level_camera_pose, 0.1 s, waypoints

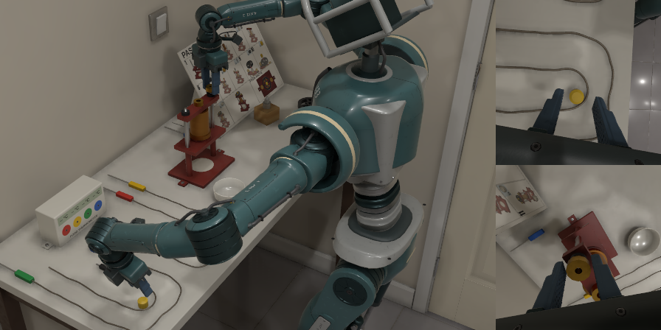R -108 925 1714, 0 100 0, 62 0 -78, 35. L -249 1107 1105, 23 94 25, 75 0 -66, 40. Base. Camera 2021, 0 57 82, 100 0 0
R473731679500600500562500422035 L438777526523594525575500434040 B500500500

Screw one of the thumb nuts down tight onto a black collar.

R473731679500600500563500422039 L438777527522594526576500435040 B500501500
